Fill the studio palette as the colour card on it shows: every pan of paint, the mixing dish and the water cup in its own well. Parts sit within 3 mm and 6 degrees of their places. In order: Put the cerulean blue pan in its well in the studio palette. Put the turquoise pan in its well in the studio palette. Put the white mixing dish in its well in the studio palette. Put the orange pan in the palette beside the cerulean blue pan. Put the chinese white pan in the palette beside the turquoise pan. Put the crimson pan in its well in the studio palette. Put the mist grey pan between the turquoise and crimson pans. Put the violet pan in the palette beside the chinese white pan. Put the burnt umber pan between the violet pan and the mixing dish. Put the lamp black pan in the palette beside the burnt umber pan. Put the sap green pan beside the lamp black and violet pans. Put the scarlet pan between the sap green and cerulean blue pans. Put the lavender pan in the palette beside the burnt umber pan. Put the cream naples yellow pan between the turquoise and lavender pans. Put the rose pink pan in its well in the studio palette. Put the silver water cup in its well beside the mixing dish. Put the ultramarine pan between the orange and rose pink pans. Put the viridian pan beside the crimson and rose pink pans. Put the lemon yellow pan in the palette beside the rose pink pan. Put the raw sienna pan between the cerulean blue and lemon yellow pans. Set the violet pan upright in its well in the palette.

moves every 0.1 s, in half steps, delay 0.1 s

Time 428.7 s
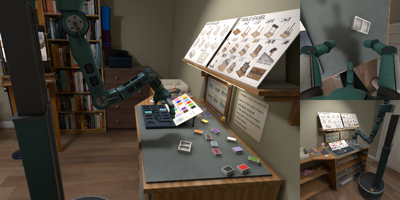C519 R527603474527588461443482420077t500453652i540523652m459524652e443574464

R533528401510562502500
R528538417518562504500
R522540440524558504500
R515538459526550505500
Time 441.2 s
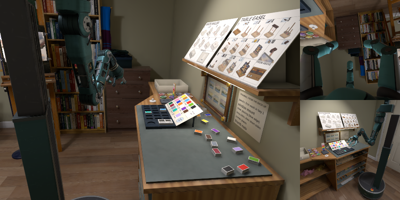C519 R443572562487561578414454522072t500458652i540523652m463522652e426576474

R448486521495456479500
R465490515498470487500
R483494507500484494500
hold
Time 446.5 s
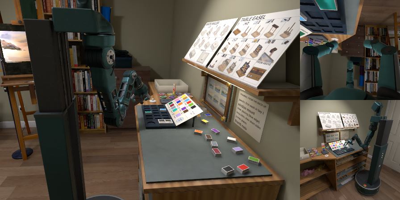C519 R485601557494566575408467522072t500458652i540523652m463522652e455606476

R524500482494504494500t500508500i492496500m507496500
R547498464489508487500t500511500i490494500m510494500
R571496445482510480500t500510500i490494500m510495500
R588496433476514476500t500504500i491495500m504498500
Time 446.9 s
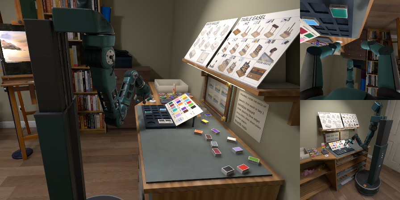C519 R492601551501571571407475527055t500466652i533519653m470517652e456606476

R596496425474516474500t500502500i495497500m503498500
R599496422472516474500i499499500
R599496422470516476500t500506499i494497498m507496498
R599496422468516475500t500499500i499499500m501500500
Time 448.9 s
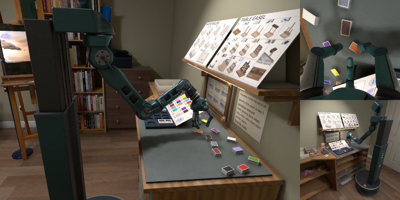C519 R576617488522597490411524539042t500471653i525515653m475514652e493592476

R498514502
R496526502
R496530500
R498526500500500498500
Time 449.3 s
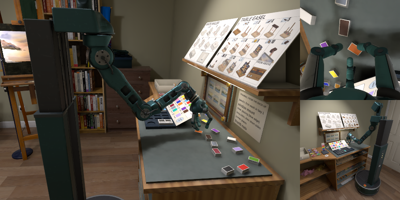C519 R576621488522597490411524539042t500471653i525515653m475514652e492593475

R500526500
R500524500
R500518500
R500512500
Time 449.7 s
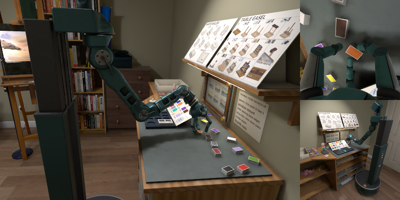C519 R576626488522597490411524539042t500471653i525515653m475514652e490594474

R500506500
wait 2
R500500500
Ri494497500m506497500
hold
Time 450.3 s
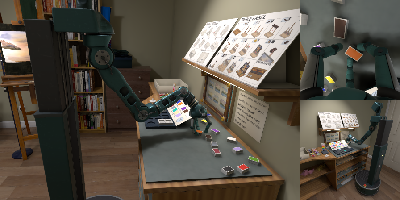C519 R576627488523597490411524539042t500471653i525515653m475514652e489595474

Ri494497500
Ri496498500m503498500
Ri494497499m505497500
Ri493496498m506496499
Ri491495497m507496499
Ri490494496m508495497
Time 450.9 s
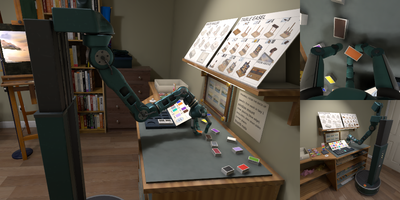C519 R575627488523597490411524539035t500471653i520512653m480512654e489595474

Rm509495496
hold
hold
R498482500498498496500
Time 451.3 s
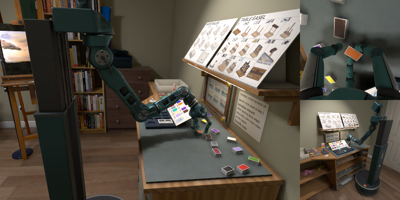C519 R575627488523597490411524539034t500471653i520511653m480512654e489595474

R494462502497496492500
R486452505497490486500
R475448512495486482500
R455440531498482480500
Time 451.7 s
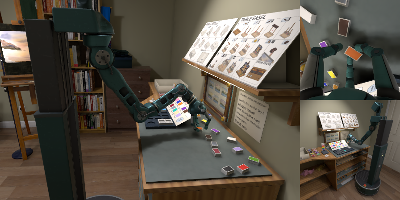C519 R574621488529595490411530535034t500471653i520511653m480512654e487596474

R436434551501478482500
R424444570507478489500
R423460586514480495500
R422474596518482503500
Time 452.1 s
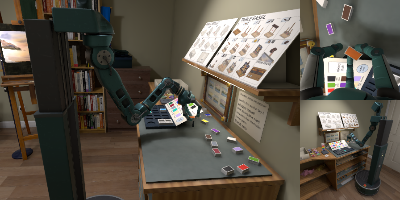C519 R562607499542591497412542522034t500471653i520511653m480512654e477601475

R422484602519484508500
R423490604521484508500
R425496606519484510500
R425502606517486511500
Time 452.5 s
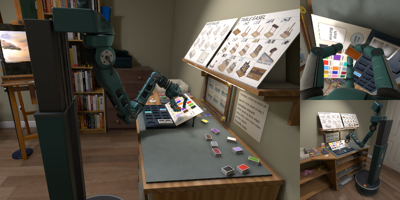C519 R545603521539591515409537516034t500471653i520511653m480512654e471601480

R425508606515486511500
R427516605509484511500
R430524603503484508500
R434538597490486503500
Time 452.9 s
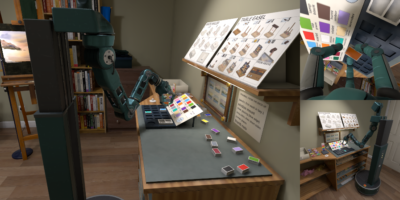C519 R529605544530591527405529509034t500471653i520511653m480512654e467600487

R441550586478486498500
R459546559474488494500
R479536530475492492500
R493520509484496495500
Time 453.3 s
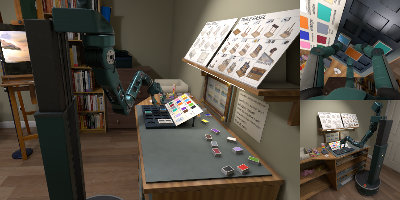C519 R516614562528594518405530496034t500471653i520511653m480512654e462596496

hold
hold
hold
R498512500498498502500
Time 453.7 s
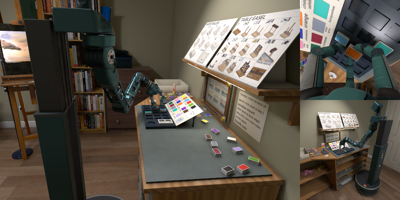C519 R516617563530595512405531492034t500471653i520511653m480512654e461595498

R496524500496498504500
R498526500
R500518500
R500510498
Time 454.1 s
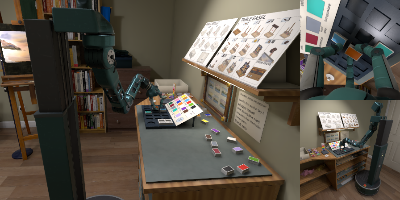C519 R515621563529595510405530491034t500471653i520511653m480512654e461596498

R500506498
R500504500498500502500
R500504500496500506500
R502502500491500507500
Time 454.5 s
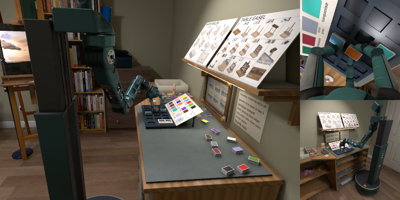C519 R515623563528595510405529491034t500471653i520511653m480512654e461596497

R502502502487500509500
R502502502
hold
hold
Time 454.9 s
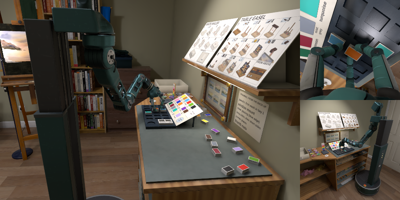C519 R515623563523597503403523489034t500471653i519511653m480512654e463593501

hold
hold
Ri504503500m498501500
Ri506503500m496502500
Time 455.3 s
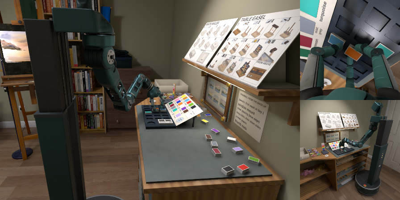C519 R515623563523597503403523489034t500471653i519511653m480512654e463593501

Ri505503499m495503500
Ri504502500
Ri501500500m499500500
Ri499499500m501499499
